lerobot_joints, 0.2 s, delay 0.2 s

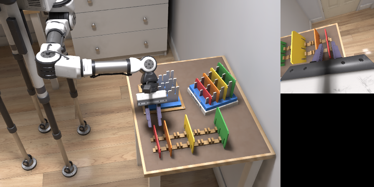R joints 84 97 -96 103 -130 86 96, 712 -420 894, 22 -68 -70, -95 -30 0, 28. Torso joints 572. Base. Camera 813 -1211 1881, -13 68 -72, 99 16 -3
{"j1.pos": 83.7, "j2.pos": 96.7, "j3.pos": -95.5, "j4.pos": 103.3, "j5.pos": -130.2, "j6.pos": 86.2, "j7.pos": 95.9, "grip.pos": 25, "t1.pos": 571.6, "forward.pos": 0.0, "left.pos": 0.0, "turn_left.pos": 0.0}

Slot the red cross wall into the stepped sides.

{"j1.pos": 83.2, "j2.pos": 94.1, "j3.pos": -98.4, "j4.pos": 101.4, "j5.pos": -133.5, "j6.pos": 83.7, "j7.pos": 96.4, "grip.pos": 25, "t1.pos": 571.6, "forward.pos": 0.0, "left.pos": -0.1, "turn_left.pos": 0.0}
